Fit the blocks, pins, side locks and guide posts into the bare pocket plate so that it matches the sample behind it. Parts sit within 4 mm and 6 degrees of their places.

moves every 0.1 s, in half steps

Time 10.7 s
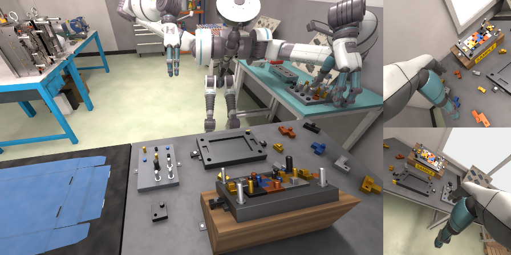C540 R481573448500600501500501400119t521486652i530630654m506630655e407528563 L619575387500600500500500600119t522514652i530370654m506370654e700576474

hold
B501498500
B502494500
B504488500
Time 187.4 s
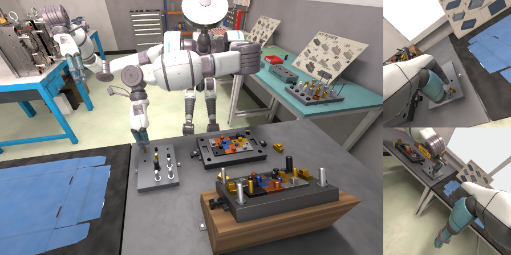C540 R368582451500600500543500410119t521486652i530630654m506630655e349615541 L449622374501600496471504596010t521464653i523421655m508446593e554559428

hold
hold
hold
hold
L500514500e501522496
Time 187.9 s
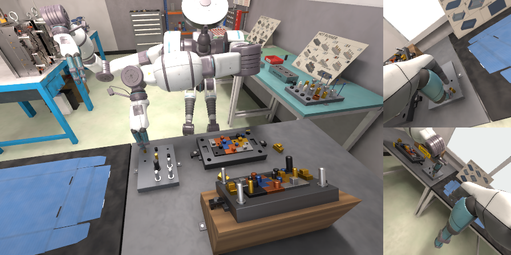C540 R368582450500600500543500410119t521486652i530630654m506630655e349615541 L449623374501600496471505596010t521464653i523421655m508446593e554560427

L501528502e508546491
L501530502e503550491
L500524500498500501500e502540493
L498514501e501530496
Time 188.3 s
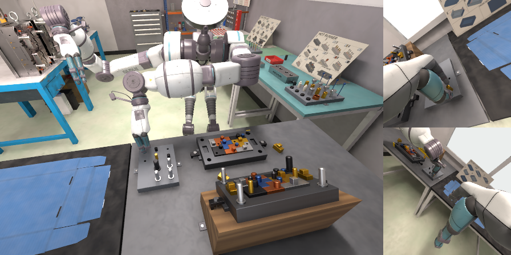C540 R368582450500600500543500410119t521486652i530630654m506630655e349615541 L449628374501600495471505596010t521464653i523421655m508446593e555569426

L500508500e503526497
L502506499e501518497
hold
hold
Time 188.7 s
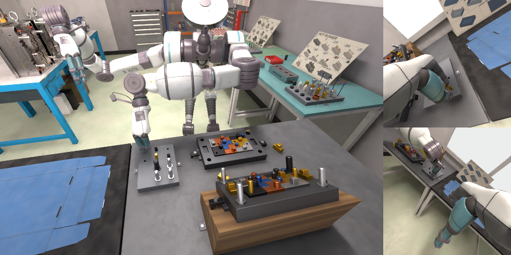C540 R368582450500600500543500410119t521486652i530630654m506630655e349615541 L449629374501600495471505596010t521464653i523421655m508446593e555573425

hold
hold
Lt500497500i500501500
Lt500494500i500504501
Lt500494500
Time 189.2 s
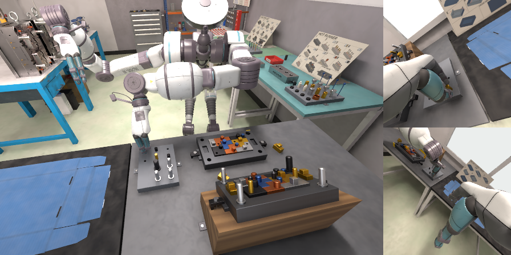C540 R368582450500600500543500410119t521486652i530630654m506630655e349615541 L449629374501600495471505596007t521461654i523422655m508446593e555573425

Lt500494500i501505500
Lt500495500i501507500
Lt500495500i501507500
Lt500498499i500503499
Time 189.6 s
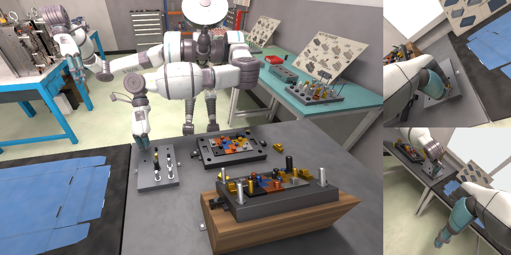C540 R368582450500600500543500410119t521486652i530630654m506630655e349615541 L449629374501600495471505596000t521456654i524428656m508446593e555573425

Lt501494498i501505497m500500498
Lt501490496i501508496m500501496
Li501509497
Lm500500496
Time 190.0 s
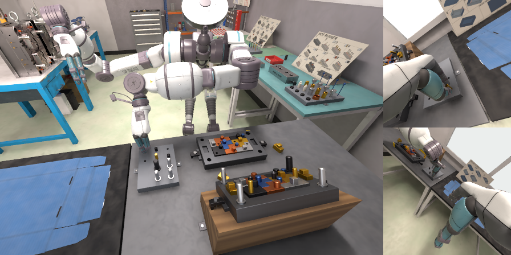C540 R368582450500600500543500410119t521486652i530630654m506630655e349615541 L449629374501600495471505596000t521455653i524428655m508447590e555573425

Li502510497m500500496
Lm500500496
L500498500t502491498m500500496
L500492500
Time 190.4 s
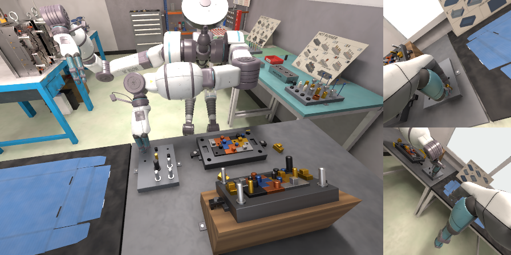C540 R368582450500600500543500410119t521486652i530630654m506630655e349615541 L449629374501600495471505596000t521455653i525428655m508446585e555573425

L500484500i501509497m500500496
L500480500
L500478500m500500496
L500478500
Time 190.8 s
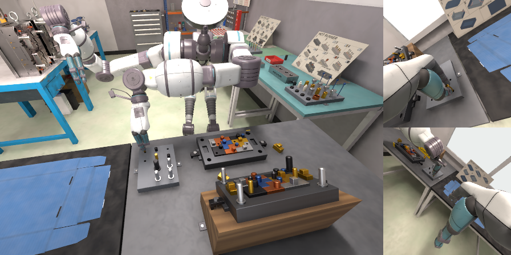C540 R368582450500600500543500410119t521486652i530630654m506630655e349615541 L449625374500600495471505596000t521455653i524428655m509446581e555571425

L500482500m500499498
L500490500
L500496500
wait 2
Lt503491497m499501502
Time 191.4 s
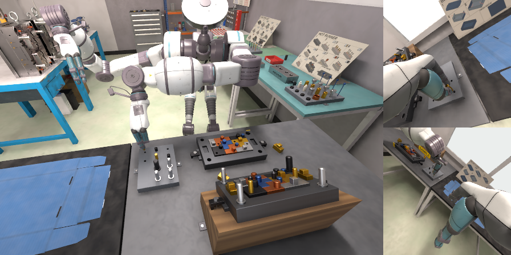C540 R368582450500600500543500410119t521486652i530630654m506630655e349615541 L449623374501600495471505596000t521455653i524428655m509445579e555570426

hold
hold
Lm500501501
hold
Lm500501501
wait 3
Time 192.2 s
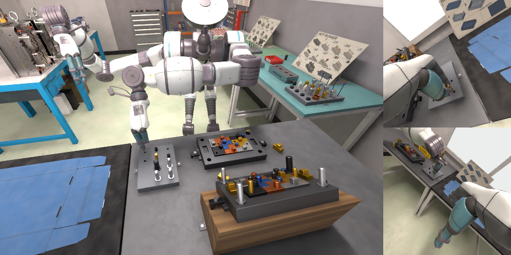C540 R368582450500600500543500410119t521486652i530630654m506630655e349615541 L449623374501600495471505596000t521455653i524428655m508447582e555570426

L516492499
L535484499
L556476496e552480497
L566472495
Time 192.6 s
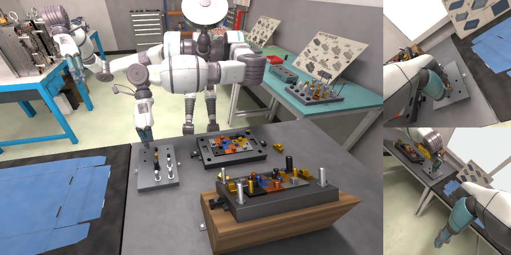C540 R368582450500600500543500410119t521486652i530630654m506630655e349615541 L455620374501600495471505596000t521455653i524428655m508447582e561568425

L580468494
R500500500 L589468495e587484502
L597472493e595486506
L601478492e596488510
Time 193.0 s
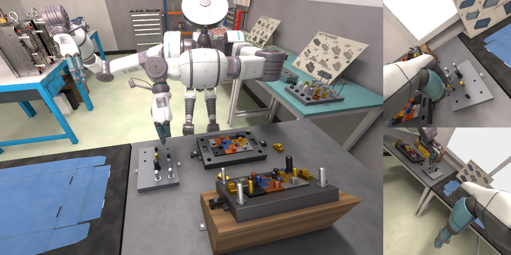C540 R368582450500600500543500410119t521486652i530630654m506630655e349615541 L474614373500600494471506596000t521455653i524428655m508447582e579565426

L602488491e595496513
L603496493e596500516
L601506494e595508519
L601514494e592510522
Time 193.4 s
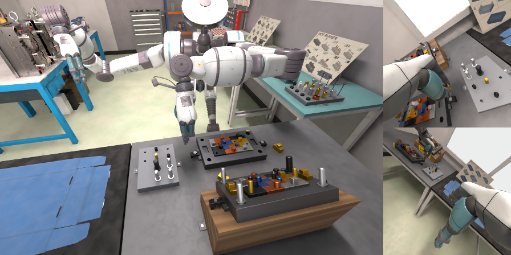C540 R368582450500600500543500410119t521486652i530630654m506630655e349615541 L495613371500600494471505596000t521455653i524428655m508447582e600565429

L599522492e589512525
L595526494e587518528
L585528495e574520526
L572526495e565520525
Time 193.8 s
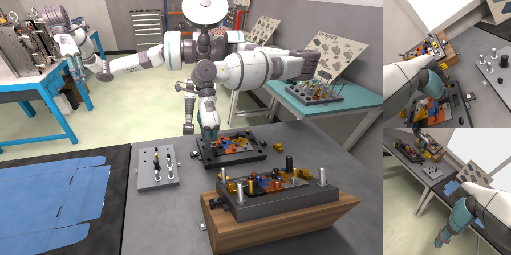C540 R368582451500600500543500410119t521486652i530630654m506630655e349615541 L515618370500600495471505596000t521455653i524428655m508447582e618568434

L555520494e547510520
L539514497
L523506499500498500500
L511506501
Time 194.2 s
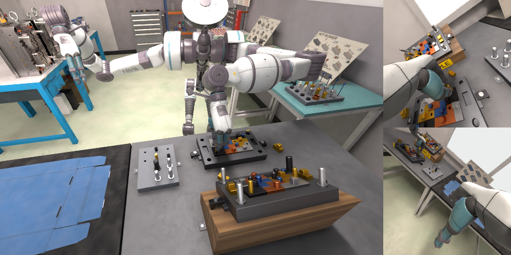C540 R368582451500600500543500410119t521486652i530630654m506630655e349615541 L524621369500600495471505596000t521455653i524428655m508447582e625570437

hold
hold
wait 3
L499502498
L499504498
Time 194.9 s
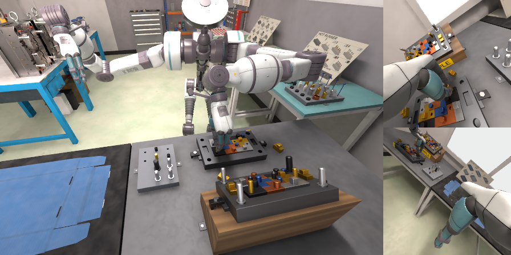C540 R368582450500600500543500410119t521486652i530630654m506630655e349615541 L524621369500600495470505595000t521455653i524428655m508447582e626571438

L500506500
L500506500
L500508500
L500508500
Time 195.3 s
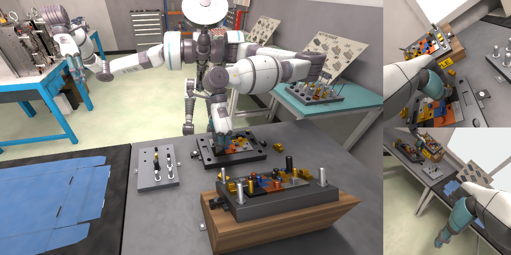C540 R368582450500600500543500410119t521486652i530630654m506630655e349615541 L524623369500600495470505595000t521455653i524428655m508447582e626571437

L500508500
L500508500
L500510500
L500508500
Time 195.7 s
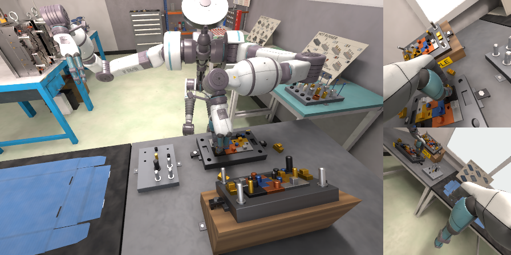C540 R368582450500600500543500410119t521486652i530630654m506630655e349615541 L524625369500600495470505595000t521455653i524428655m508447582e626572437

L500504500
hold
L500500500
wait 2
Lt501495499i500505499m500501500
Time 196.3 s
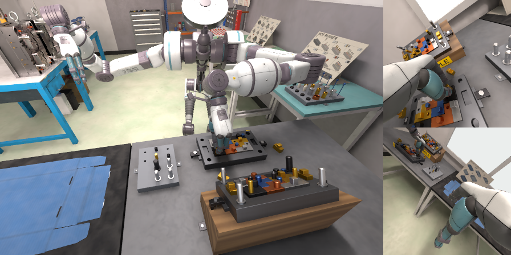C540 R368582450500600500543500410119t521486652i530630654m506630655e349615541 L524625369500600495470505595000t521455653i524428655m508447582e626573437

Lt500499500i500501500m500500499
Lt500501500i500499500m500499500
Lm500499500
Lt500501500i500499500
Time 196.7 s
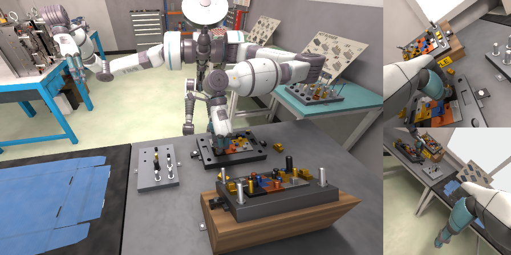C540 R368582450500600500543500410119t521486652i530630654m506630655e349615541 L524625369500600495470505595000t521457653i524426655m508447582e626573437

Lt500501500
Lt500505500i499495500m500500501
Lt500506500i499494500m500500503
Li499495500m501498506
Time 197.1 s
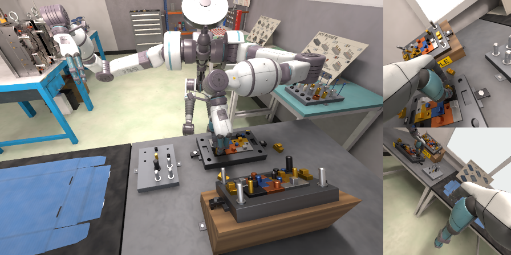C540 R368582450500600500543500410119t521486652i530630654m506630655e349615541 L524625369500600495470505595006t521461653i524423655m508447583e626573437

Lm501498506
Lm500499505
hold
L500498500m500500503
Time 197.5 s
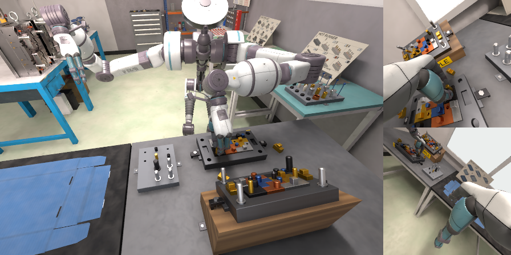C540 R368582450500600500543500410119t521486652i530630654m506630655e349615541 L524625369500600495470505595010t521463653i523420655m508446589e626573437

L500492500m500500503
L500484500
L498474501m500500502
L491470499500502500500e496482499
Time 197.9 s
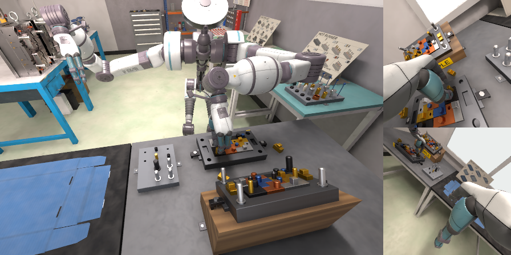C540 R368582450500600500543500410119t521486652i530630654m506630655e349615541 L524622369500600495470505595010t521463653i523420655m508446592e625572437

L483470499500506500500e491476499
L468476498500512500500
L450478496500516500500
L430492494500522500500
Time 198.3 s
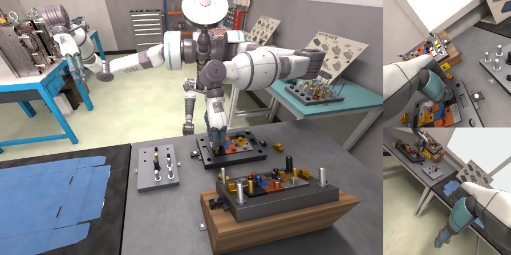C540 R368582451500600500543500410119t521486652i530630654m506630655e349615541 L518617369500600495478505597010t521463653i523420655m509446593e622568436

L411496492500530500500e448500477
L398500492500534500500e439496476
L392500494498536501500e437500477
L390500493498536501500e435506477
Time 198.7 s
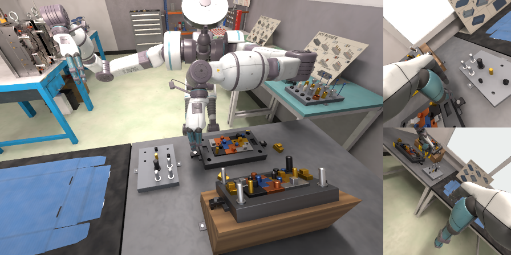C540 R368582450500600500543500410119t521486652i530630654m506630655e349614541 L498616367500600495501505600010t521463653i523420655m509446593e609568431

L390500493498536501500e429510477
L394502491501536502500e432510480
L400506491501534502500e435510484
L413512493499528503500
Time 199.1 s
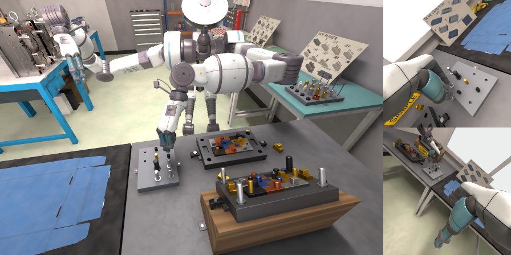C540 R368582450500600500543500410119t521486652i530630654m506630655e349615541 L475617365499600496526504596010t521463653i523420655m509446593e594569427

L431516496499522503500
L453522497499516503500
L472522497499510503500
L487518498498506501500
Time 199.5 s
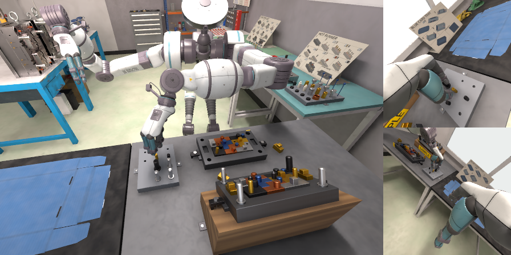C540 R368582450500600500543500410119t521486652i530630654m506630655e349615541 L464621365498600496538505592010t521463653i523420655m509446593e587573425

L496514499
hold
L500502500501500502500
hold
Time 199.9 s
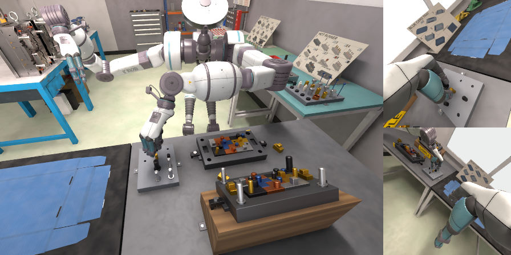C540 R368582450500600500543500410119t521486652i530630654m506630655e349615541 L463622365498600495539505592010t521463653i523420655m509446593e586575425

hold
hold
hold
L501516502e500498500
L501530502e502510499
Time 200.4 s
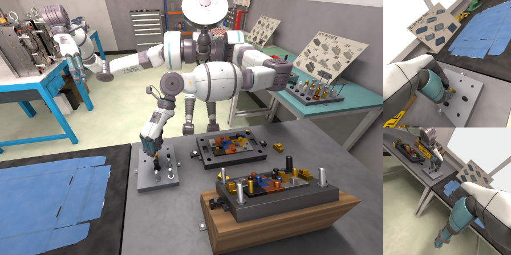C540 R368582450500600500543500410119t521486652i530630654m506630655e349615541 L463622364498600495539505592010t521463653i523420655m509446593e587575425

L500532500e499516498
L500524500
L500514500
L500508500
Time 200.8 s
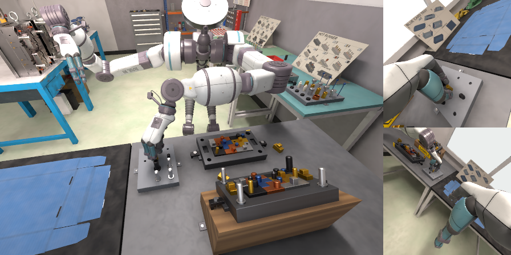C540 R368582450500600500543500410119t521486652i530630654m506630655e349615541 L463629365498600495539505592010t521463653i523420655m509446593e587577425

L500506500
hold
hold
hold
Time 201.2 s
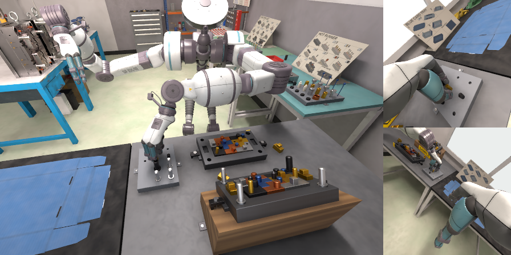C540 R368582450500600500543500410119t521486652i530630654m506630655e349615541 L463629365498600495539505592010t521463653i523420655m509446593e587578425

Lt500498500i500503500
Lt501495500i501507500
hold
Lt500495500i501507500
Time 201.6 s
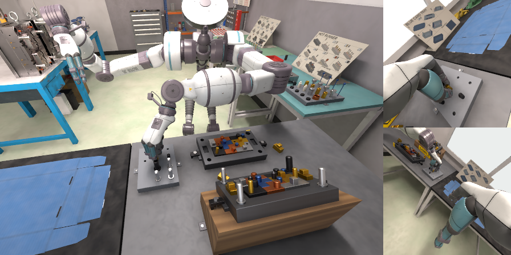C540 R368582450500600500543500410119t521486652i530630654m506630655e349615541 L463629365498600495539505592003t522459653i524426655m509446593e587578425

Lt500496500i501507500
Lt500496500i501507500
Lt500498499i500504498
Lt500495498i501507497m500500497
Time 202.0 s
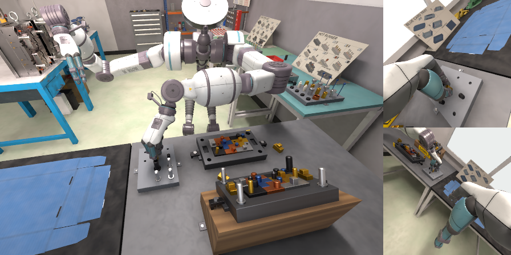C540 R368582450500600500543500410119t521486652i530630654m506630655e349615541 L463629365498600495539505592000t521458654i524429656m509446593e587578425

Lt501491497i502510496m500501496
Lt501490497
Li502510497m500500496
Lm500500496
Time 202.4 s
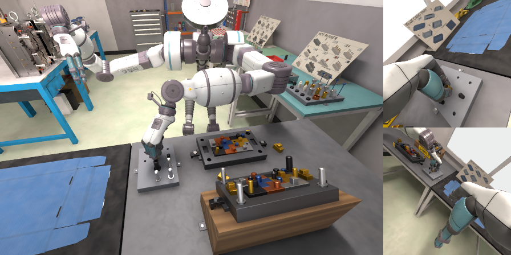C540 R368582450500600500543500410119t521486652i530630654m506630655e349615541 L463629365498600495539505592000t521457653i525430655m509446588e587578425

Lm500500496
L500496500t502491498m500500496
L500492500
L500484500m500500496
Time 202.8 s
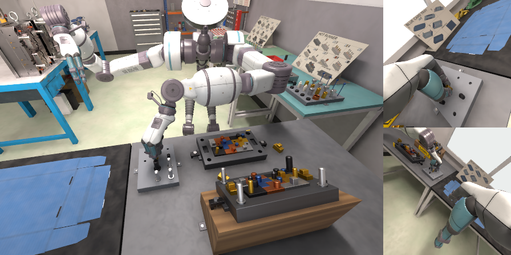C540 R368582450500600500543500410119t521486652i530630654m506630655e349615541 L463628365498600495539505592000t521457653i525430655m509446583e587578425

L500480500
L500476500m500499497
L500478500
L500482500
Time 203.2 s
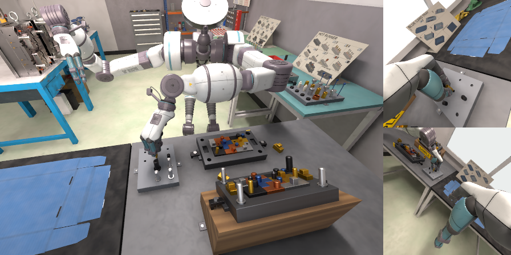C540 R368582450500600500543500410119t521486652i530630654m506630655e349615541 L463624365498600495539505592000t521457653i525430655m509445580e587576425

L500488500m500499499
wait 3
Lm499501501
hold
hold
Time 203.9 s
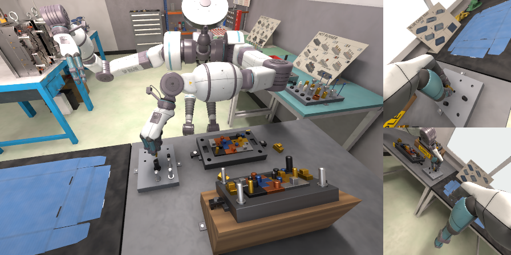C540 R368582450500600500543500410119t521486652i530630654m506630655e349615541 L463623365498600495539505592000t521457653i525430655m508445580e587575425

Lm500501501
hold
Lm500501501
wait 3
L518484504500496500500e514482504
L539468508500494500500
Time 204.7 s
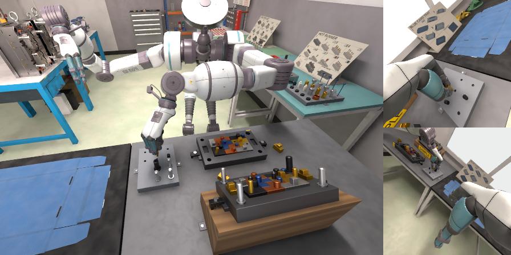C540 R368582450500600500543500410119t521486652i530630654m506630655e349615541 L466621365498600495537505593000t521457653i525430655m508446581e588574425

L560456509500490500500
L576460513502488499500
L591464514502486499500e574478520
L601472517504484499500e582476525
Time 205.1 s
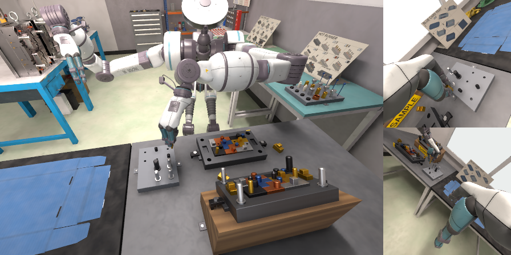C540 R368582450500600500543500410119t521486652i530630654m506630655e349615541 L482613368498600495529505596000t521457653i525430655m508446581e601569428

L608484519504484499500e585488528
L609490518504482499500e587492532
L612498519504482499500e585498535
L612500519504482499500e585496539
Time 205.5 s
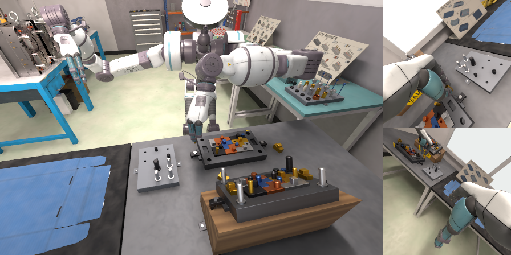C540 R368582450500600500543500410119t521486652i530630654m506630655e349615541 L505611372498600497517503599000t521457653i525430655m508446581e619568435

L611500518504482499500
L611498518502482499500
L612504519502482499500e580502549
L610506520504484499500
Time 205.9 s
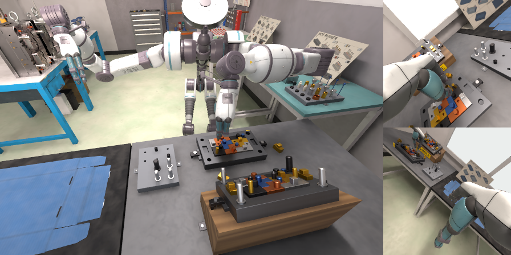C540 R368582450500600500543500410119t521486652i530630654m506630655e349615541 L529612376498600498504502600000t521457653i525430655m508446581e637568445

L608510519504484499500
L605518518503484497500e571512554
L596528514501484497500e561512551
L583532514502486499500e551514546
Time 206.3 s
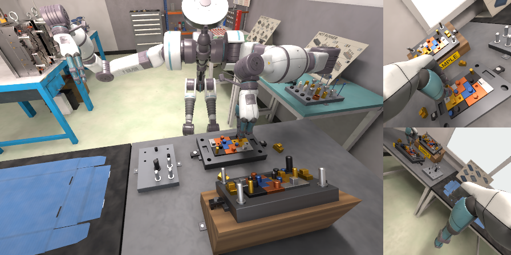C540 R368582450500600500543500410119t521486652i530630654m506630655e349615541 L550616379499600499492501600000t521457653i525430655m508446581e652571456

L563534511502490499500
L544528506502492499500
L527518504
L513510502
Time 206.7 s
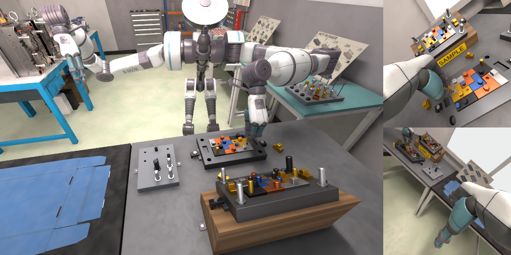C540 R368582450500600500543500410119t521486652i530630654m506630655e349615541 L559621381499600500488500599000t521457653i525430655m508446581e659574462

hold
hold
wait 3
L500502500
L500504500502500499500
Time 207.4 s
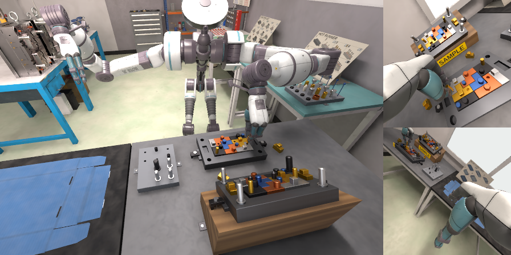C540 R368582450500600500543500410119t521486652i530630654m506630655e349615541 L559621381499600500488500599000t521457653i525430655m508446581e659574462

L500506500
L498506501
L500506500
L501506502
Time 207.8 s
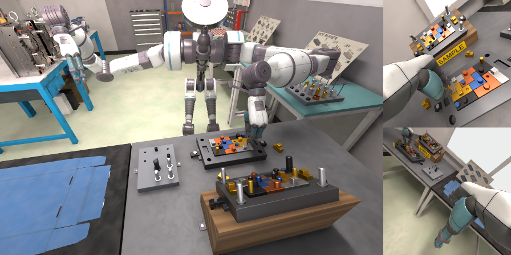C540 R368582450500600500543500410119t521486652i530630654m506630655e349615541 L559623381499600501488499599000t521457653i525430655m508446581e659575462

L501508502
L500510500
L500510500
L500508500
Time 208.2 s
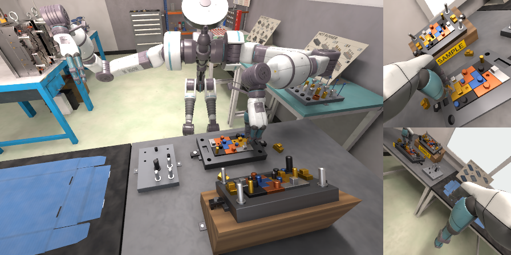C540 R368582450500600500543500410119t521486652i530630654m506630655e349615541 L559625381499600501488499599000t521457653i525430655m508446581e659576462

hold
hold
hold
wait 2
Lt501496499i501505499m500501500
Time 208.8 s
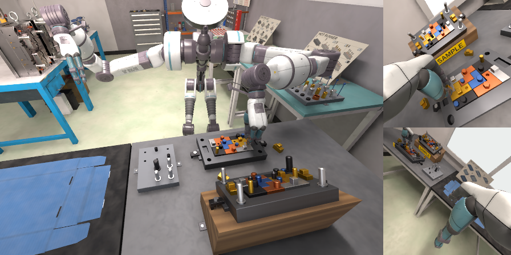C540 R368582450500600500543500410119t521486652i530630654m506630655e349615541 L559625381499600501488499599000t521457653i525430655m508446581e659576462

Lt501500500i500501500m500500499
Lt500501500i500499500m500499500
Lt500501500m500499500
Lt500501500i500499500
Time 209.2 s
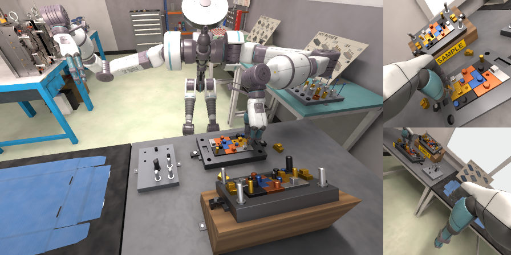C540 R368582450500600500543500410119t521486652i530630654m506630655e349615541 L559625381499600501488499599001t521459653i525428656m508446581e659576462

Lt500501500
Lt500505499i499495499m500501501
Lt500506500i498492499m500500503
Li498493499m501500508
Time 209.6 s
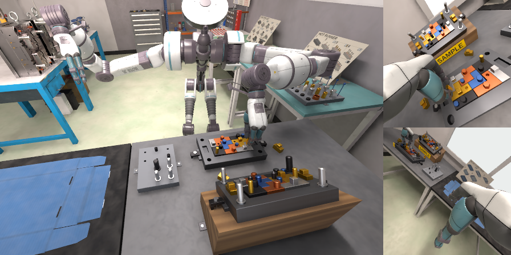C540 R368582450500600500543500410119t521486652i530630654m506630655e349615541 L559625381499600501488499599007t521462653i524424655m508447582e659576462

Lt500501500
L500498500i500499500m500500506
L500492500m500500503
L496484499i500501500m500500503
